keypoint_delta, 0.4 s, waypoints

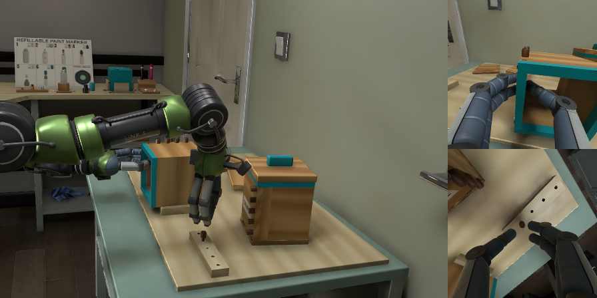R -11 411 910, -5 99 -12, -36 -13 -93, 19, tips 0 -19 146, 12 17 147, -12 18 147. L -166 383 1172, 90 0 44, 44 1 -90, 5, tips 0 11 143, 12 -11 145, -12 -11 145. Base. Camera 1296, 2 28 96, 100 -6 0

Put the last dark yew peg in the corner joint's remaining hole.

R501531499497498492503501509t500506500i500494500m500496500 L500500500498500505502500495t500482491i500519491m500517492 B500500500
